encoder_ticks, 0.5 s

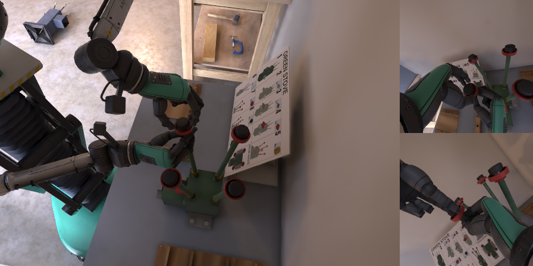R joints 18 2 -59 75 74 22 24, 453 222 342, 28 96 -2, 95 -27 17, 0, tips 17 46 122, 26 53 127, 5 42 119, -10 43 56, -22 42 51. L joints 99 52 -113 128 43 -93 132, 440 206 401, 22 -4 -98, -65 -75 -12, 33, tips 16 -22 125, 24 -71 126, 6 -71 125, -10 -40 64, -21 -39 58. Torso joints 449. Base. Camera 633 -29 883, -26 42 -87, 84 55 2
2249,2069,1374,2907,2889,2300,2319,0,17,46,122,26,53,127,5,42,119,-10,43,56,-22,42,51,3170,2643,758,3504,2535,984,3550,33,16,-22,125,24,-71,126,6,-71,125,-10,-40,64,-21,-39,58,449,0,0,2048

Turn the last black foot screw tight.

2243,2091,1376,2924,2887,2306,2326,0,17,45,122,25,55,127,5,43,119,-10,44,55,-21,42,51,3177,2641,768,3512,2546,971,3549,33,16,-23,125,24,-71,125,6,-71,125,-10,-40,66,-21,-39,59,449,0,0,2048
